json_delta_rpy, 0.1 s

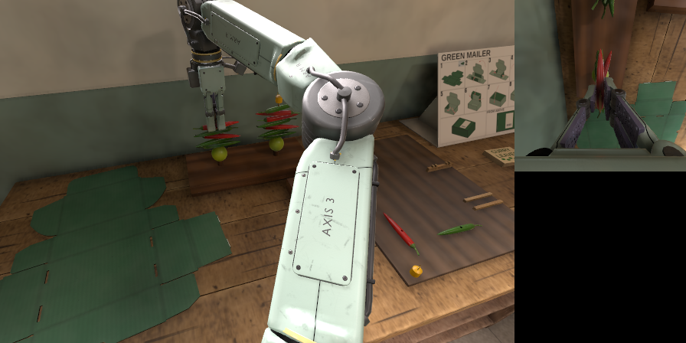R 792 203 1036, 0 0 -100, -88 -47 0, 12. Base. Camera 240 12 1357, 75 11 -65, 15 -99 0

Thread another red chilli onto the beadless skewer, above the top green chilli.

{"arm": {"grip": 0.08}}
